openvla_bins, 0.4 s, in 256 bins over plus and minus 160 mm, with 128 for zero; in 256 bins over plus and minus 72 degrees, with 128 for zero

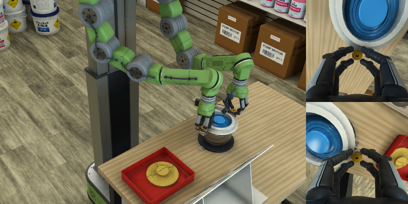R 224 108 1642, -3 80 60, -45 53 -72, 16, tips 18 -16 147, 18 16 146, -18 15 146, -18 -16 146. L 377 36 1742, -2 80 60, -82 -36 45, 15, tips 18 16 147, 18 -15 146, -18 -16 147, -18 16 146. Base. Camera 2049, 2 -80 -60

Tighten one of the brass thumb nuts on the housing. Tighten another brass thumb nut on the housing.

128 128 128 128 128 128 14 128 132 128 128 125 128 128 124 128 128 133 128 128 128 129 128 129 129 11 128 123 128 128 132 127 128 133 128 128 124 128 128 128 128
